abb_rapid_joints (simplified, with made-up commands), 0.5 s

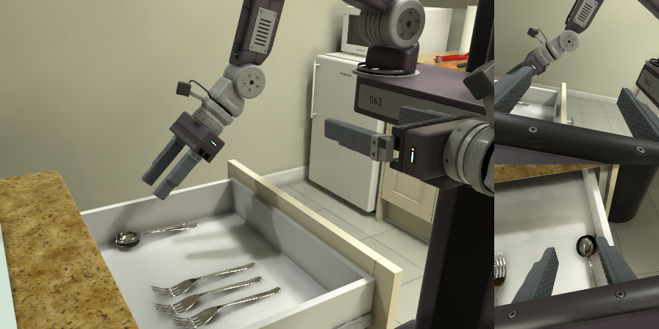R joints 4 54 110 1 -29 -8, 599 -223 127, 70 -5 -71, 2 -100 10, 50. L joints 28 59 86 59 105 30, 419 131 315, -10 -99 -7, -100 9 2, 110. Torso joints 699. Camera 846 535 483, -47 -80 -37, -86 51 1
T_ROB_R: MoveAbsJ [3.6,54.4,109.5,1.0,-29.0,-8.2], v10, fine, tool0;
T_ROB_R: g_MoveTo 50.3;
T_ROB_L: MoveAbsJ [27.9,59.2,86.4,59.4,104.6,30.3], v10, fine, tool0;
T_ROB_L: g_MoveTo 110.0;
Set_torso [698.8];

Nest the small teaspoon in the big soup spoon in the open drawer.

T_ROB_R: MoveAbsJ [1.9,46.8,114.1,3.8,-25.8,-9.6], v80, fine, tool0;
T_ROB_R: g_MoveTo 56.4;
T_ROB_L: MoveAbsJ [27.9,59.2,86.4,59.5,104.5,30.3], v10, fine, tool0;
